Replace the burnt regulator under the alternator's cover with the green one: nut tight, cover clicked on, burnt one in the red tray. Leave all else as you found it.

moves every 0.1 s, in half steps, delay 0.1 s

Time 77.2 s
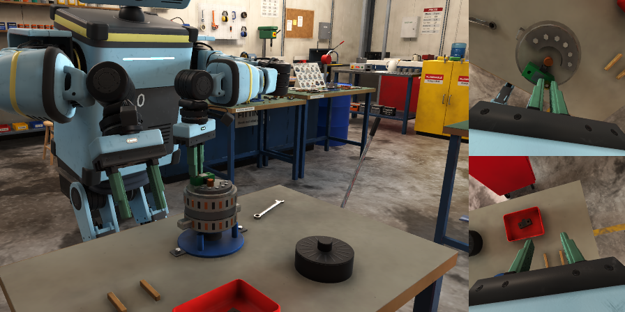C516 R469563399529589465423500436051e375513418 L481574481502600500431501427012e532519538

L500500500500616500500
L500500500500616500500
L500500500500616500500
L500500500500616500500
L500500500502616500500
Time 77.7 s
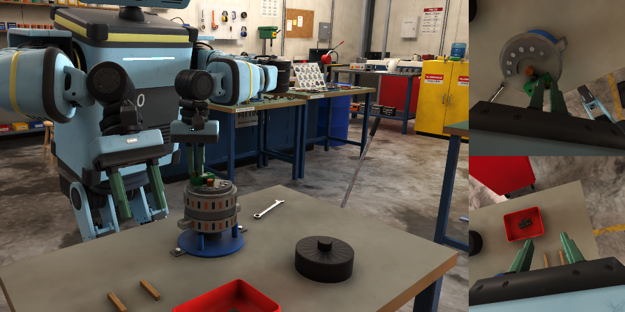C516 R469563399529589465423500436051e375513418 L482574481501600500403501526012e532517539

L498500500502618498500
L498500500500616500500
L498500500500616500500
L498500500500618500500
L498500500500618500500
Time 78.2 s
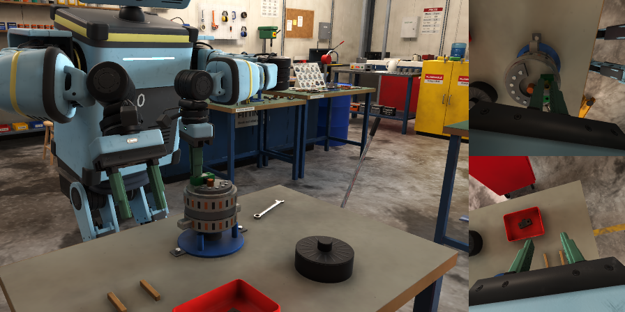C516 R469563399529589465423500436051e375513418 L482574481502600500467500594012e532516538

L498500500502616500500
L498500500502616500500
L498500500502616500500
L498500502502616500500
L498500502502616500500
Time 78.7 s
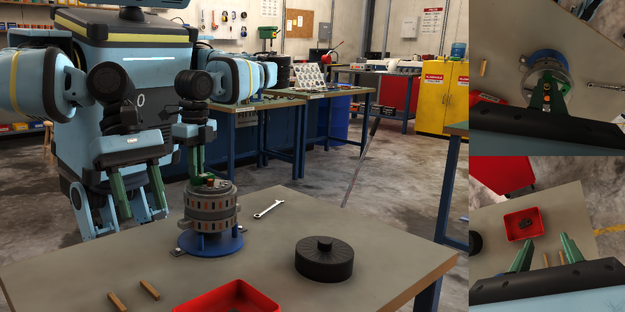C516 R469564399529589465423500436051e375513418 L482574481502600500575499566012e532514538

L498500502502618500500
L498500502502618500500
L498500502502616500500
L500500502502608500500
L500500502502574500500
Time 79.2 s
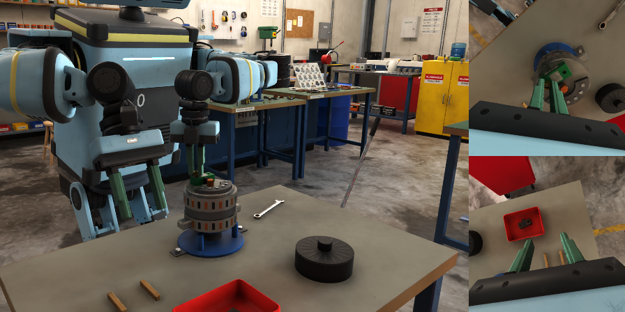C516 R469564399529589465423500436051e375513418 L482574481501600500597499476012e532514538

L500500502500536500510
L500500502500512500509
L500500500
hold
hold
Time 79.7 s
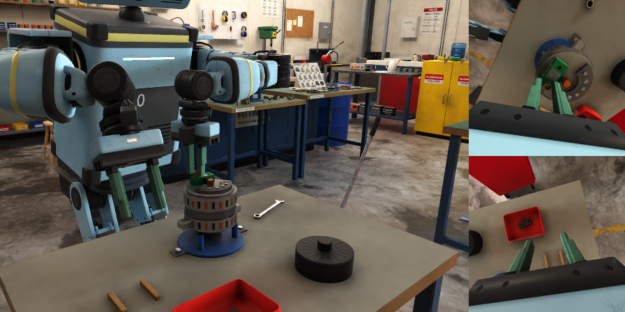C516 R469563399529589465423500436051e375513418 L481574481501600500588499452021e532514538

hold
L500500500500452500500e498494498
L500500500500404500500
L500500500500386500500
L500500500500384500500
L500500500500384500500
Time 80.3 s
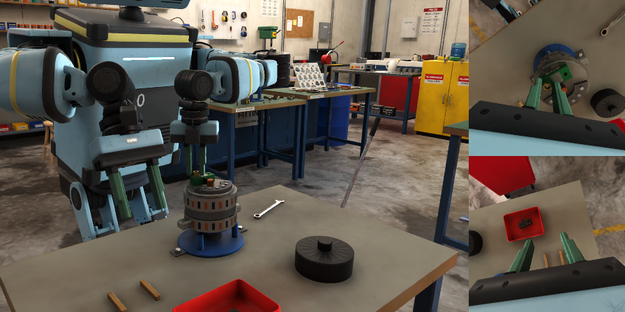C516 R469563399529589465423500436051e375513418 L481574481502600500599498516021e532513538

L500500500500384500500
L500500500500384500500
L500500500498384500500
L500500500498384500500
L500500500500384500500
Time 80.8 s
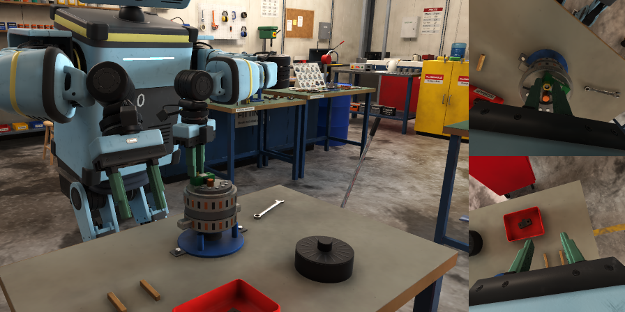C516 R469564399529589465423500436051e375513418 L481574481502600500533499595021e532515538

L500500500500382500500e500498500
L500500500500382500500
L500500500498384500500
L500502500498384500500
L500500500500384500500
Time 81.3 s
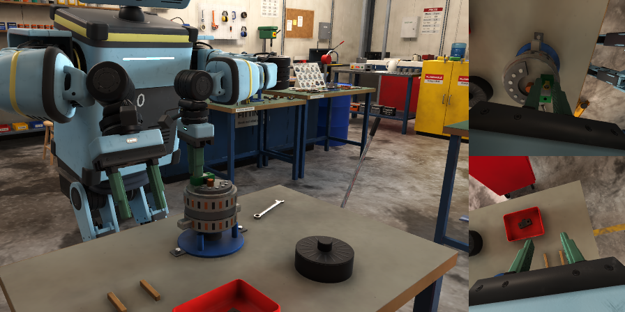C516 R469563399529589465423500436051e375513418 L481574481502600500432501573021e532516538

L500500500500384500500
L500500500500384500500
L500500500498384500500
L500500500498384500500
L500500500500384500500
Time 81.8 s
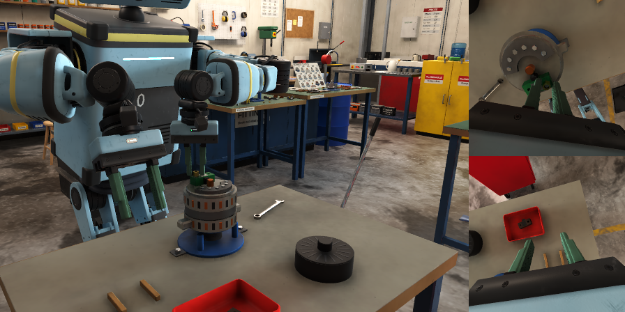C516 R469564399529589465423500436051e375513418 L481574481502600500403502474021e532518538

L500500500500384500500e500502500
L500500500500382500500
L500500500500382500500
L500500500500390500500
L500500500498426500500
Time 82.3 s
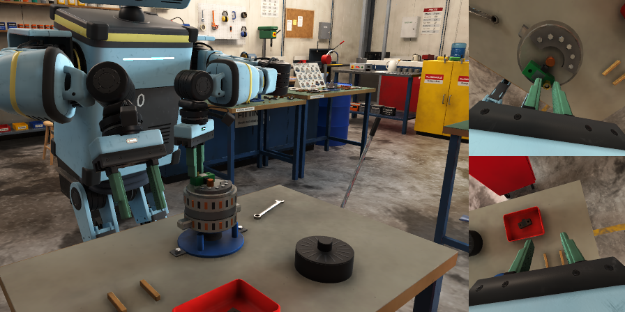C516 R469564399529589465423500436051e375513418 L481574481502600501477501403021e531520538

L500500500500466500479
L500500500500488500500
hold
hold
hold
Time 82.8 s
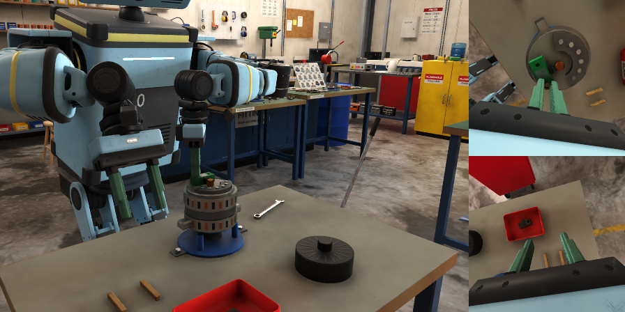C516 R469563399529589465423500436051e375513418 L481574481502600500502500400012e531520539

hold
L500500500500548500500
L500500500500596500500
L500500500502616500500
L500500500502616500500
L500500500500616500500
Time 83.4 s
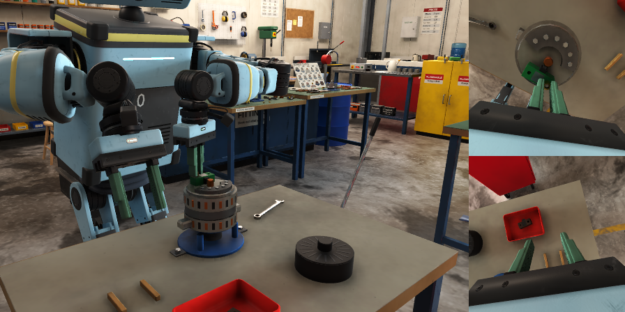C516 R469563399529589465423500436051e375513418 L481574481502600500431501427012e531519538

L500500500500616500500
L500500500500616500500
L500500500500616500500
L500500500500616500500
L500500500500616500500
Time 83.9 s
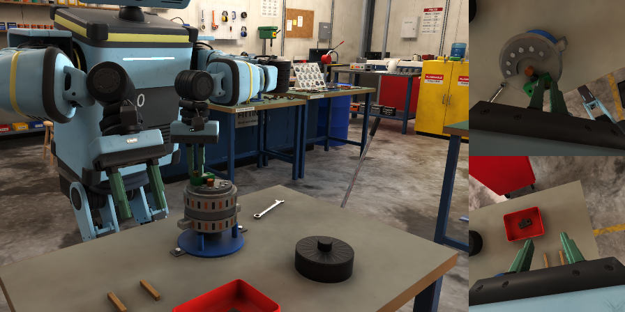C516 R469563399529589465423500436051e375513418 L482574481501600500403501526012e532517538

L498500500500616498500
L498500500502616498500
L498500500502618500500
L498500500500618500500
L498500500500616500500
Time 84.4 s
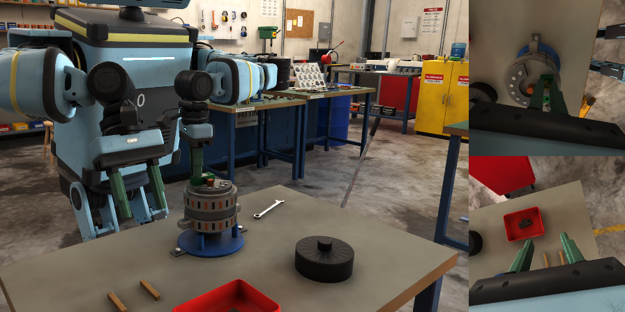C516 R469564399529589465423500436051e375513418 L482574481502600500478500598012e532515538

L498500500502616500500
L498500500502616500500
L498500500502616500500
L498500502502618500500
L498500502502618500500
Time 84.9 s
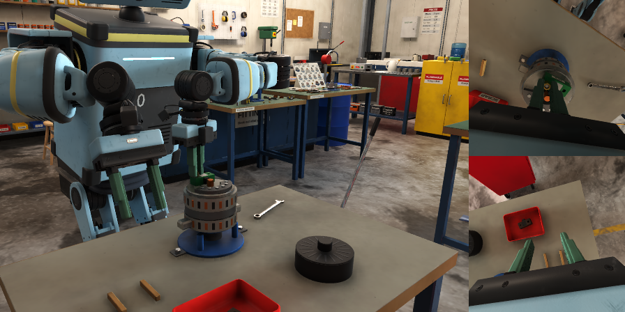C516 R469563399529589465423500436051e375513418 L482574481502600500568499574012e532514538

L498500502502616500500
L498500502502616500500
L498500502502618500500
L500500502502610500500
L500500502502574500500
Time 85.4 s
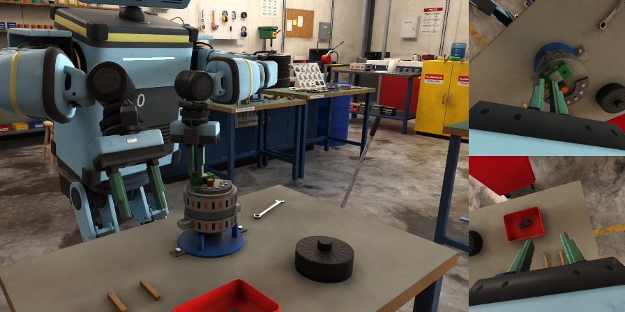C516 R469564399529589465423500436051e375513418 L482574481501600500594499466012e532514538

L500500502500536500510
L500500502500512500509
hold
hold
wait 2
L500500500500452500500e498494498
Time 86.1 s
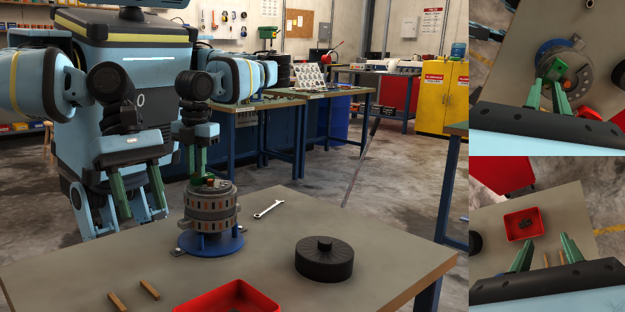C516 R469563399529589465423500436051e375513418 L482574481501600500587499451021e532514538

L500500500500404500500
L500500498500384500500
L500500500500384500500
L500500500500384500500
L500500500500384500500
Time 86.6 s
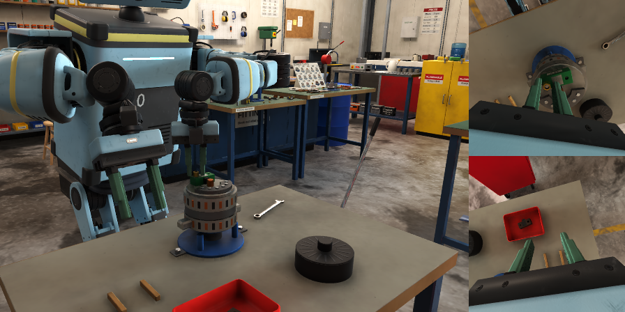C516 R469564399529589465423500436051e375513418 L481574481502600500593498536021e532514538

L500500500500384500500
L500500500500384500500
L500500500498384500500
L500500500498382500500
L500500500500384500500e500498500
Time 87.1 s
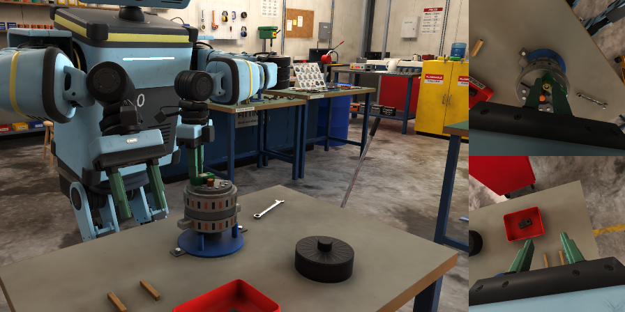C516 R469564399529589465423500436051e375513418 L481574481502600500512500599021e532515538

L500500500500384500500
L500500500500384500500
L500502500500384500500
L500500500498382500500
L500500500498384500500
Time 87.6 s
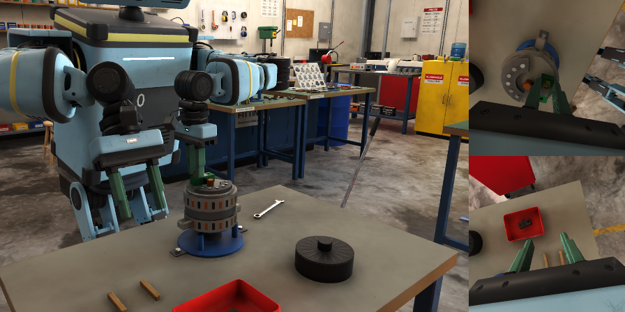C516 R469564399529589465423500436051e375513418 L482574481502600501418501557021e532516538

L500500500500384500500
L500500500500384500500
L500500500500384500500
L500500500500384500500
L500500500500384500500
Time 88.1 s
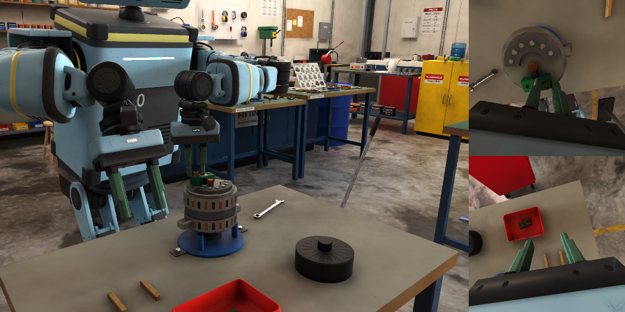C516 R469564399529589465423500436051e375513418 L481574481502600500407502465021e532518538

L500500500498384500500e500500500
L500500500498384500500
L500500500500390500500
L500500500500426500500
L500500500500464500479
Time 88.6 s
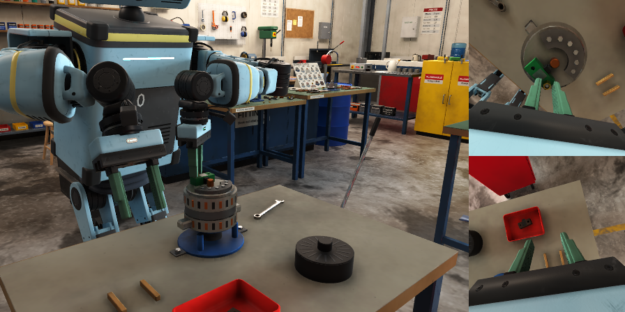C516 R469563399529589465423500436051e375513418 L481574481502600500492500400021e531520539

hold
hold
L500500500500500500500
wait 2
L500500500500548500500
L500500500502596500500
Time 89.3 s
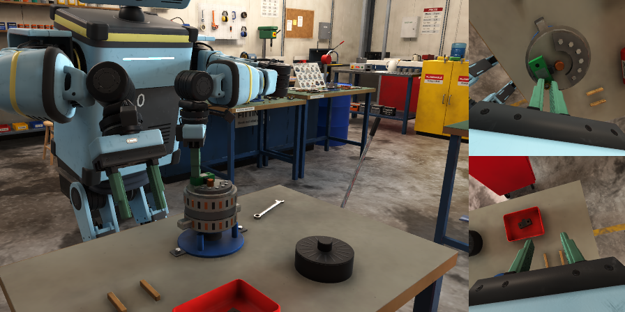C516 R469563399529589465423500436051e375513418 L481574481502600500498500400012e532520539

L500500500502614500500
L500500500500616500500
L500500500500616500500
L500500500500616500500
L500500500500616500500
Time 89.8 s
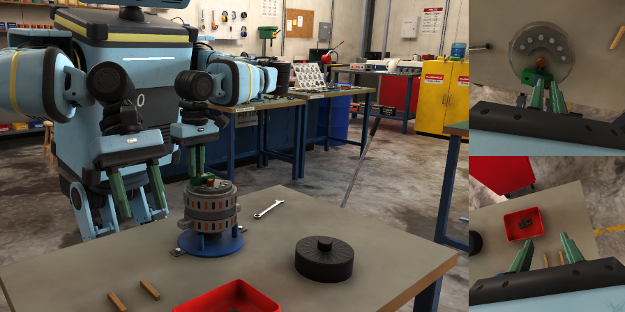C516 R469563399529589465423500436051e375513418 L482574481501600500412501453012e532518538

L500500500500616500500
L500500500500616500500
L500500500500616500500
L498500500500618500500
L498500500500616498500
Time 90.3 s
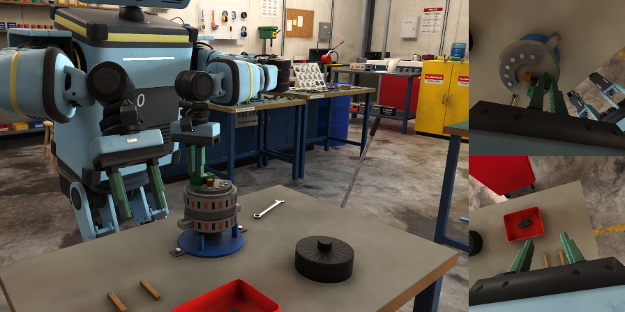C516 R469563399529589465423500436051e375513418 L482574481501600500417501556012e532516538

L498500500500616498500
L498500500502616500500
L498500500502616500500
L498500500502616500500
L498500500502618500500
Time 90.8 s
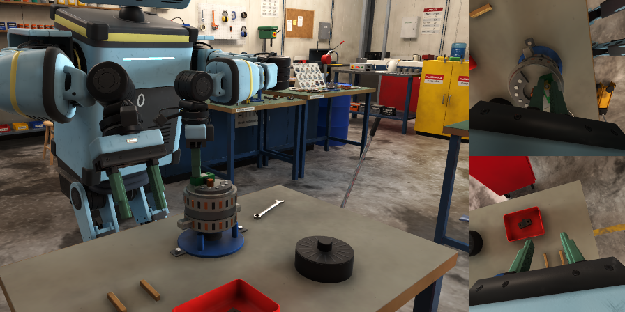C516 R469564399529589465423500436051e375513418 L482574481502600500499500600012e532515538

L498500502502618500500
L498500502502616500500
L498500502502616500500
L498500502502616500500
L498500502502618500500
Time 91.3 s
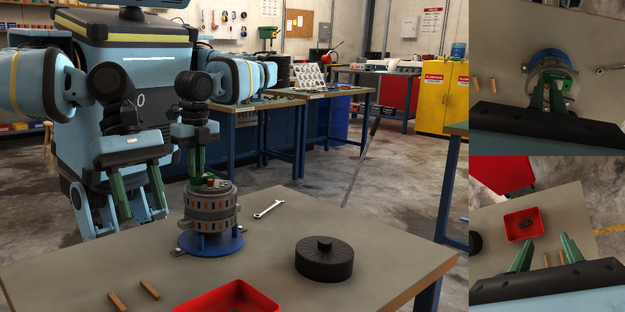C516 R469564399529589465423500436051e375513418 L482574481502600500592498539012e532514538

L498500502502618500500
L498500502502610500500
L500500502502574500500
L500500502500534500510
L500500502500510500509
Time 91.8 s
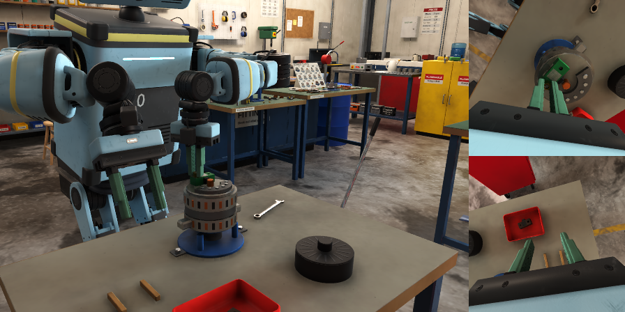C516 R469564399529589465423500436051e375513418 L482574481501600500590499456012e532513538

L500500500
hold
hold
hold
L500500500500452500500e498494498
